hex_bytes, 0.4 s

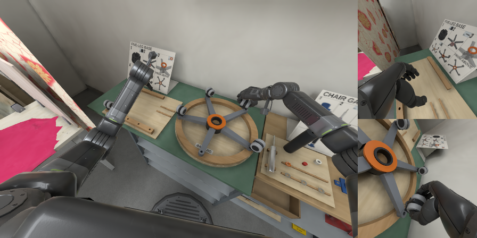R 379 502 521, 27 91 32, -78 0 63, 39, tips 15 20 124, 22 74 125, 5 74 125, -11 74 121, -27 70 109. L -185 425 571, 21 89 40, 89 0 -47, 60, tips 15 -9 124, 21 -85 126, 4 -84 125, -12 -85 122, -28 -87 109. Base. Head 9 50. Camera 654, 0 78 63, 100 0 0

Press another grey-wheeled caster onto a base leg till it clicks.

7047488EE800800800BDE8008008008008008008008008008008008008008008008008008008008008005F8800800800800800800800800800800800800800800800800800800800800
